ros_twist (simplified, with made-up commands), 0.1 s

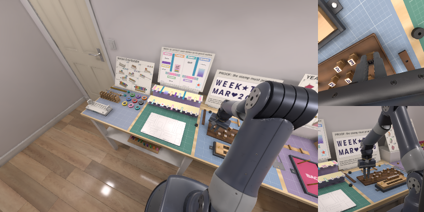R 519 -38 43, 0 0 -100, 31 95 0, 14. Base. Camera 17 181 686, 65 24 -72, 35 -94 0

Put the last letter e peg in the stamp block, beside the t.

twist: {linear: {x: -0.039, y: -0.029, z: 0.105}, angular: {x: 0.00, y: -0.01, z: -0.48}}
gripper: {position: 0.000}
cmd_vel: {linear: {x: 0.000, y: 0.000}, angular: {z: 0.00}}
